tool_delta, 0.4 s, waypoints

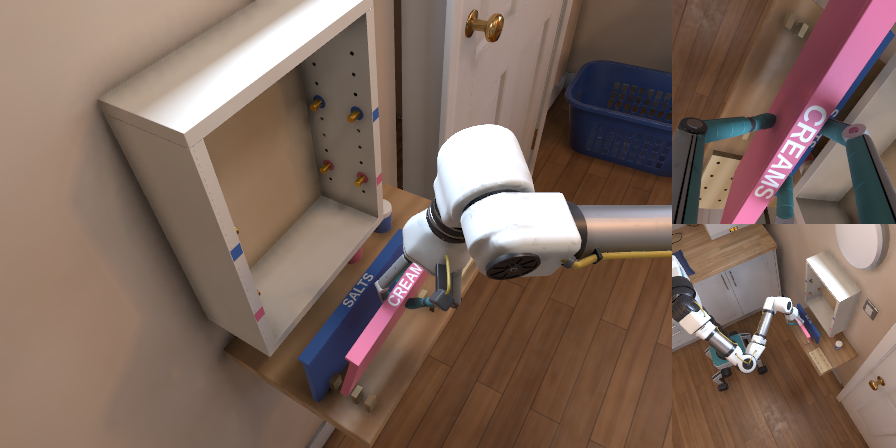R 32 609 434, -27 94 20, -77 -33 54, 4, tips 0 -15 198, 4 3 199, -3 3 200. Base. Camera 759, -7 72 69, 99 10 0

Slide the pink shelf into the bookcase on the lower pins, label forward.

R499508463441499501548t500531487i462478476m540475473 B500500500
